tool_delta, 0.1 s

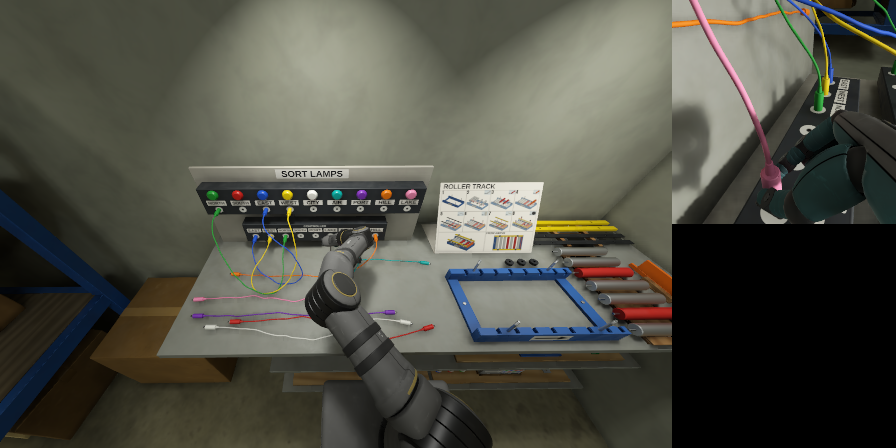R -22 653 629, -1 71 70, -100 0 -1, 4, tips 13 27 104, 14 49 105, 6 38 52. Base. Head 0 42. Camera 741, 0 66 75, 100 0 0

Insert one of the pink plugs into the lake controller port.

R494500504500502500496t501510497i502490496m500500500 B500500500
